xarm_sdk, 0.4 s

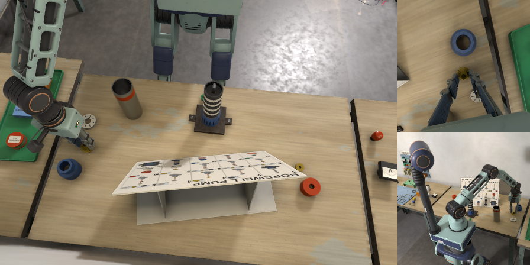R 545 -280 38, -1 0 -100, -8 -100 0, 31. Base. Camera 799 93 784, -40 -3 -92, -10 99 1
arm.set_servo_cartesian([545.1, -279.6, 37.8, -179.8, 0.5, -4.4])
arm.set_gripper_position(194)
base.move(0.0, 0.0, 0.0)

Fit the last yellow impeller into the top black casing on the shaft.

arm.set_servo_cartesian([545.8, -279.6, 36.4, -180.1, 0.1, -4.4])
arm.set_gripper_position(83)
base.move(-0.1, 0.0, 0.0)
